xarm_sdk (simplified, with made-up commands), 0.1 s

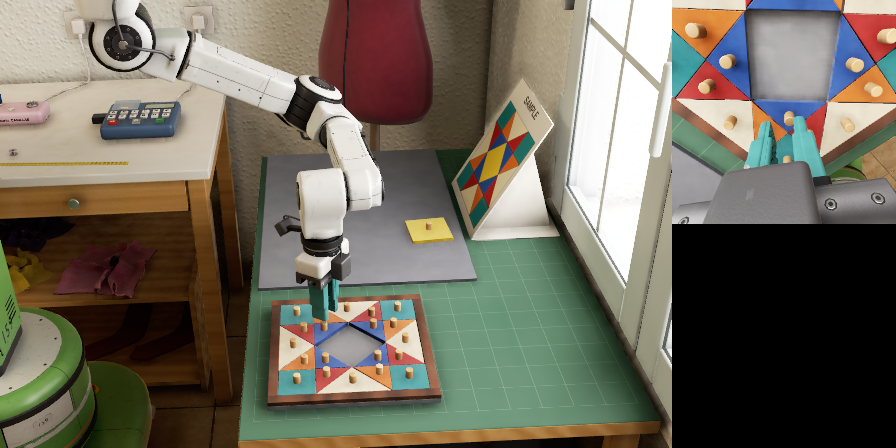R 667 -298 797, 0 0 -100, -55 -84 0, 20. Base. Camera 652 -1467 1652, 3 86 -51, 100 -5 -3
arm.set_servo_cartesian([666.8, -297.9, 796.8, 179.9, -0.1, -33.4])
arm.set_gripper_position(185)
base.move(0.0, 0.0, 0.0)

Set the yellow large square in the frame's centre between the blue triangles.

arm.set_servo_cartesian([684.5, -273.6, 807.9, 180.0, 0.1, -33.4])
arm.set_gripper_position(276)
